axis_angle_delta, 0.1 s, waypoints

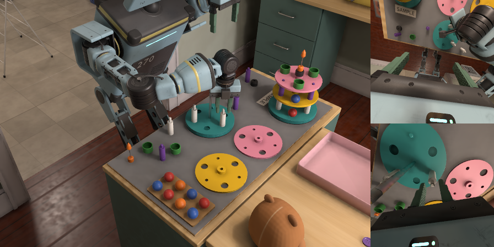R 527 -29 113, 1 -1 -100, 70 71 0, 32. L 426 74 396, 0 0 -100, 0 -100 0, 110. Base. Camera 1229 -957 1022, -53 55 -65, 72 69 -1

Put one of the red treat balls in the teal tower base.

right position: 2.5 -4.6 2.4; rotation: 0.64 0.59 -0.49 1.1; gripper: 4.2
left position: 0.0 0.0 0.1; rotation: 0.59 0.77 0.24 0.2
base: 0.0 0.0 0.0
